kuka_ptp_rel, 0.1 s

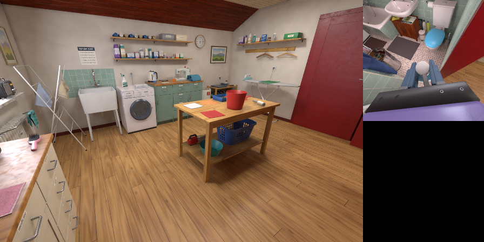R joints -7 1 4 30 108 -13 93, 547 -97 491, 59 -45 -67, -59 -81 1, 30. Torso joints 183. Base. Camera 32 -850 553, -91 16 -38, 17 99 -1

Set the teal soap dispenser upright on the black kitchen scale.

GRIP(14.8)
SET_base({forward -27.4, left -4.4, turn_left 0.83})
